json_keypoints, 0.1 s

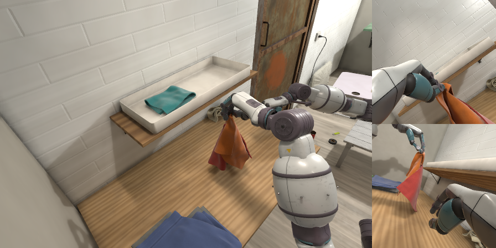R 710 -281 144, 36 45 -82, 75 38 54, 15, tips 21 42 153, 31 76 154, 5 78 155. L 819 21 385, 58 -28 -76, -65 40 -65, 0, tips 51 -60 147, 36 -69 155, 7 -57 149. Base. Camera 689 638 844, 36 -71 -61, -92 -37 -11
{"right": {"points": [666.1, -334.5, 242.3, 696.7, -287.5, 134.8, 722.9, -274.4, 153.7], "thumb": [20.6, 41.6, 152.6], "index": [30.7, 76.2, 154.4], "middle": [5.0, 77.5, 154.5]}, "left": {"points": [749.2, 55.3, 476.4, 812.6, 25.3, 378.5, 825.5, 17.2, 391.4], "thumb": [51.3, -60.4, 146.7], "index": [35.9, -69.4, 155.4], "middle": [6.5, -56.7, 149.3]}, "base": [0.0, 0.0, 0.000]}

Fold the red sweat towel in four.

{"right": {"points": [661.6, -330.9, 246.2, 693.6, -283.1, 138.8, 724.3, -268.5, 162.5], "thumb": [21.6, 35.6, 153.6], "index": [29.7, 80.2, 154.4], "middle": [6.0, 80.5, 154.5]}, "left": {"points": [742.3, 50.5, 496.3, 808.3, 19.1, 400.6, 820.9, 11.2, 414.0], "thumb": [26.5, -79.9, 138.8], "index": [29.1, -45.8, 144.1], "middle": [6.5, -56.8, 149.4]}, "base": [-0.1, 0.0, 0.000]}
